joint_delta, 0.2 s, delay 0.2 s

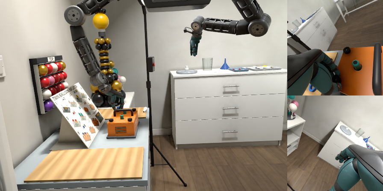R joints 5 43 -47 134 0 -83 61, 370 -139 394, 0 0 -100, 100 -1 0, 96, tips 15 -12 123, 21 106 124, 4 106 125, -13 107 122. L joints -22 65 -66 86 -123 -22 153, 70 361 104, -1 0 -100, -69 72 1, 16, tips 14 -29 124, 24 -60 125, 6 -61 125, -10 -43 55. Torso joints 645. Base. Camera -1239 100 476, 97 7 -22, 6 -100 -6

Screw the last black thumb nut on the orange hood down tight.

L546512451497422508542485t500496499i500501499m500502499r500500500 B500500500
